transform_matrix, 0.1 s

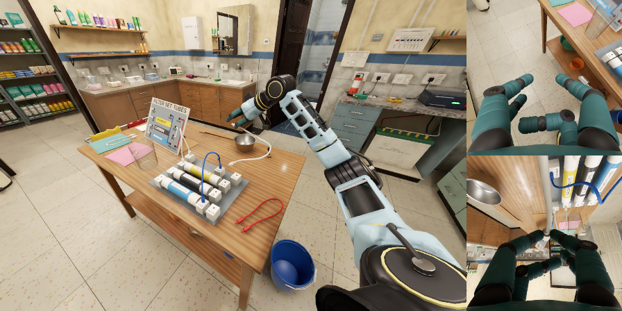R 639 -339 324, 70 25 -67, -33 94 0, 7, tips 18 -8 130, 19 15 132, -19 34 132, -19 17 112. L 541 376 311, 67 1 -74, 0 -100 -1, 32, tips 19 24 131, 19 -24 131, -19 -37 131, -19 -22 84. Base. Head -29 35. Camera 130 -43 570, 72 -39 -58, -48 -88 0
right matrix: -0.630 -0.333 0.702 0.639 -0.221 0.943 0.250 -0.339 -0.745 0.002 -0.667 0.324; gripper: 0.007; thumb: 0.018 -0.008 0.130; index: 0.019 0.015 0.132; middle: -0.019 0.034 0.132; ring: -0.019 0.017 0.112
left matrix: 0.743 0.002 0.669 0.541 -0.003 -1.000 0.007 0.376 0.669 -0.007 -0.743 0.311; gripper: 0.032; thumb: 0.019 0.024 0.131; index: 0.019 -0.024 0.131; middle: -0.019 -0.037 0.131; ring: -0.019 -0.022 0.084
base: 0.000 0.000 0.000
head: -0.501 0.611

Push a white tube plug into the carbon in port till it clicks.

right matrix: -0.629 -0.336 0.701 0.622 -0.221 0.942 0.254 -0.302 -0.745 0.005 -0.667 0.351; gripper: 0.000; thumb: 0.019 0.016 0.117; index: 0.019 -0.026 0.103; middle: -0.019 0.035 0.132; ring: -0.019 0.017 0.113
left matrix: 0.743 0.002 0.669 0.541 -0.003 -1.000 0.005 0.376 0.669 -0.006 -0.743 0.311; gripper: 0.033; thumb: 0.019 0.025 0.131
head: -0.499 0.612
